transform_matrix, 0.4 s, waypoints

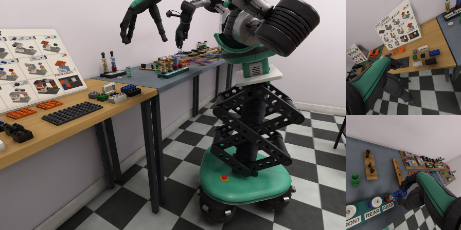R 418 -176 955, 0 -2 -100, 54 -84 2, 22, tips 16 29 124, 24 65 125, 7 65 125, -10 42 59, -21 40 53. L 361 432 1021, -1 -1 -100, -98 -19 1, 96, tips 15 12 123, 21 -106 124, 4 -106 125, -13 -107 122, -28 -104 102. Base. Camera 90 1010 1042, 28 -87 -41, -95 -30 -3
right matrix: 0.843 0.537 0.002 0.418 0.537 -0.843 -0.018 -0.176 -0.008 0.017 -1.000 0.955; gripper: 0.022; thumb: 0.016 0.029 0.124; index: 0.024 0.065 0.125; middle: 0.007 0.065 0.125; ring: -0.010 0.042 0.059; little: -0.021 0.040 0.053
left matrix: 0.194 -0.981 -0.012 0.361 -0.981 -0.194 -0.009 0.432 0.007 0.014 -1.000 1.021; gripper: 0.096; thumb: 0.015 0.012 0.123; index: 0.021 -0.106 0.124; middle: 0.004 -0.106 0.125; ring: -0.013 -0.107 0.122; little: -0.028 -0.104 0.102
base: 0.000 0.000 0.000

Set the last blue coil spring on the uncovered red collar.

right matrix: 0.837 0.547 -0.004 0.418 0.547 -0.837 -0.001 -0.175 -0.004 -0.001 -1.000 0.917; gripper: 0.006; thumb: 0.016 0.033 0.123; index: 0.024 0.063 0.124; middle: 0.006 0.063 0.124; ring: -0.010 0.041 0.059; little: -0.021 0.041 0.053
left matrix: 0.185 -0.983 -0.005 0.361 -0.983 -0.185 -0.009 0.431 0.008 0.007 -1.000 1.020
base: 0.000 0.000 -0.001
